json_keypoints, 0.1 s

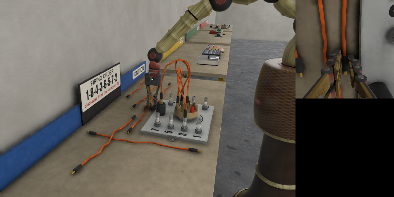R 732 -142 24, 5 13 -99, -94 34 0, 13. Base. Camera 787 1130 572, -2 -93 -37, -100 2 1
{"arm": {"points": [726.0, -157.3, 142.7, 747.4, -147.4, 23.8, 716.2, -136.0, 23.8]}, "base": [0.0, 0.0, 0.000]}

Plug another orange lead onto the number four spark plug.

{"arm": {"points": [725.5, -157.5, 154.4, 740.8, -145.4, 35.6, 722.0, -138.5, 35.5]}, "base": [0.2, 0.0, 0.000]}
